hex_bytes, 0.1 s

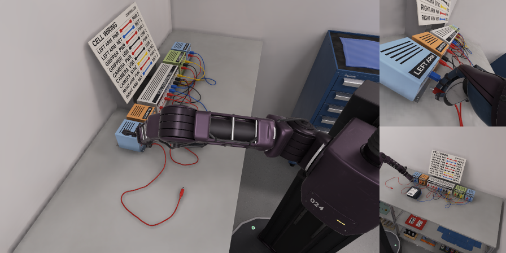R -164 777 636, -20 98 6, 30 0 95, 7, tips 12 29 105, 20 48 106, 5 50 105, -8 35 47, -18 35 42. Base. Camera 831, 0 73 68, 100 0 0

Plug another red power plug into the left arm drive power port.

82980280B800800800FFF800800800800800800800800800800800800800800800800800800
